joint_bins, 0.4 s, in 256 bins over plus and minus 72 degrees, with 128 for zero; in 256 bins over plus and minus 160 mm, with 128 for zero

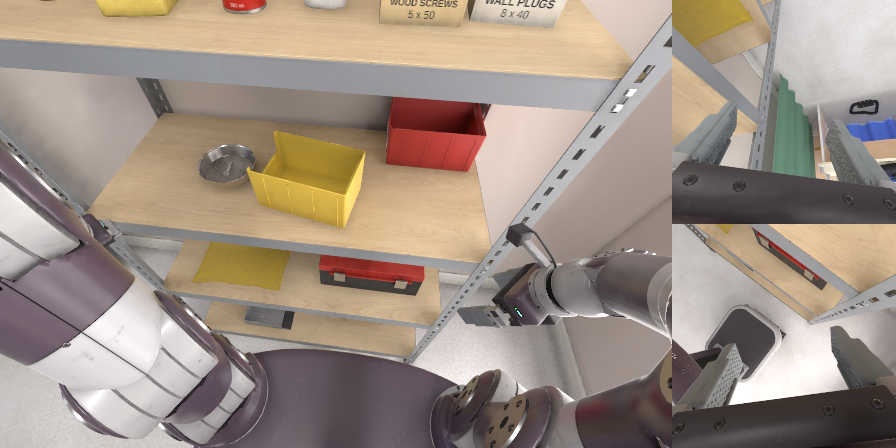R joints 35 -18 13 144 36 43 71, 265 -223 90, 28 29 -92, 73 -69 0, 94. L joints 59 -3 10 131 -10 11 7, 244 506 107, 24 46 -86, -84 54 5, 94. Torso joints 690. Camera 13 10 609, 59 8 -81, 13 -99 0

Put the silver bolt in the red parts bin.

128 127 130 127 128 127 127 255 110 144 127 114 71 108 62 255 130
